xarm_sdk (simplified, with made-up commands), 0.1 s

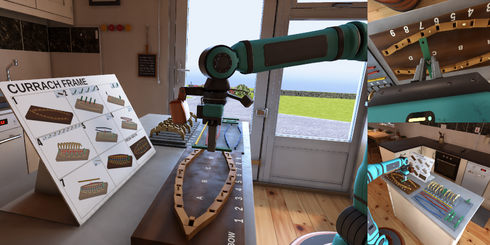R 594 173 90, 0 0 -100, 4 100 0, 14. Camera 573 828 309, 15 -96 -23, -99 -16 3
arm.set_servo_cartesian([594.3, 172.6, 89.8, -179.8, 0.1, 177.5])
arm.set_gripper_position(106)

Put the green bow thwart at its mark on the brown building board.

arm.set_servo_cartesian([599.1, 239.4, 87.5, -180.3, 0.1, 177.4])
arm.set_gripper_position(1)
